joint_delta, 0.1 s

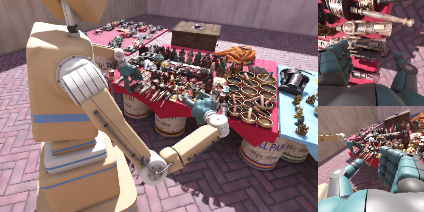R joints 33 24 87 101 -75 39, 613 -68 657, 16 98 -14, 92 -20 -34, 49, tips 0 -39 180, 43 36 183, 14 36 183, -14 36 183, -43 36 183. L joints -6 71 102 67 -54 57, 471 546 467, 36 -4 -93, -64 -73 -22, 137, tips 0 86 182, 43 -76 184, 14 -76 184, -14 -76 184, -43 -76 184. Torso joints 189. Camera 80 -767 1207, 35 74 -57, 91 -41 4

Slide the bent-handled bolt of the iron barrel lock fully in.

Rt500500500i500500500m500500500r500500500l500500500 L476563527538526531505t500500499i500496499m500496499r500496500l500496499
